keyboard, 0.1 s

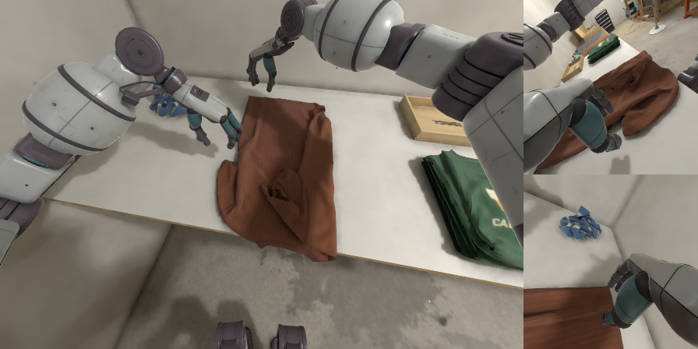R 0 386 704, -2 100 0, -76 -2 65, 53, tips 21 21 153, 30 95 155, 6 95 155. L -130 386 386, 3 100 -1, -99 3 10, 52, tips 22 -22 154, 30 -94 154, 5 -94 155. Base. Head 0 55. Camera 491, 0 82 57, 100 0 0

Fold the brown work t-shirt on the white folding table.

L> x1 B -2 0 0.0
